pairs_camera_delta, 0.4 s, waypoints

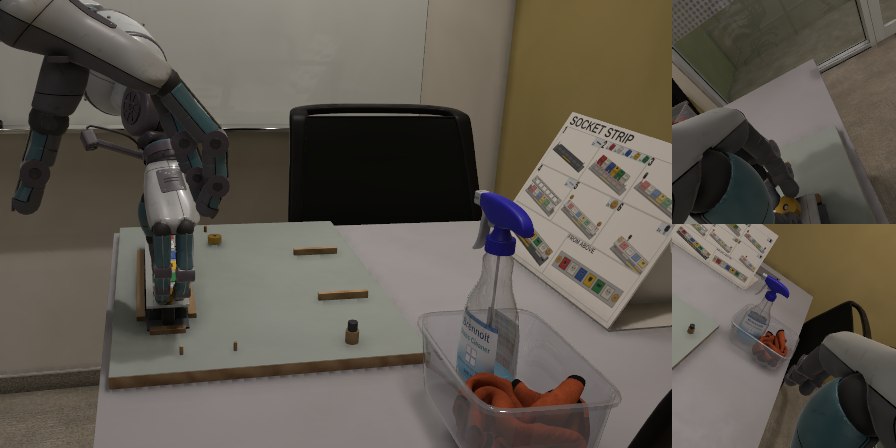R -181 -27 621, -5 95 31, 97 -3 24, 119, tips 21 -14 152, 30 130 154, 6 130 155. L -233 84 1028, -5 95 30, -45 -29 84, 14, tips 23 -40 153, 33 -75 154, 9 -74 154. Base. Camera 487, 5 -95 -31

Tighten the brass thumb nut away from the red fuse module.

R: position x=+0 y=+0 z=+0 thumb thumb_x=+0 thumb_y=+0 thumb_z=+0 index index_x=+0 index_y=+0 index_z=+0 middle middle_x=+0 middle_y=+0 middle_z=+0 | L: position x=+1 y=-1 z=+0 rotation rx=-1.9 ry=+30.0 rz=+9.8 grip=-14 thumb thumb_x=+0 thumb_y=-22 thumb_z=-8 index index_x=-2 index_y=+11 index_z=-4 middle middle_x=-1 middle_y=+10 middle_z=-5 | base forward=+0 left=+0 turn_left=+0.0
